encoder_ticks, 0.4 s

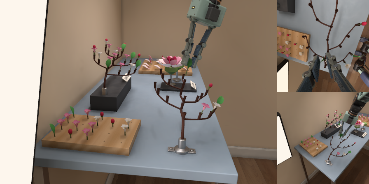R joints 43 15 1 106 21 56 11, 432 -249 240, 27 17 -95, -86 -40 -31, 19. Torso joints 403. Base. Camera 472 582 401, 14 -94 -31, -99 -15 1
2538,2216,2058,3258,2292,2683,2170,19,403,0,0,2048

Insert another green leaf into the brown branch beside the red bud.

2630,2234,2008,3340,2393,2621,2132,18,403,0,0,2048
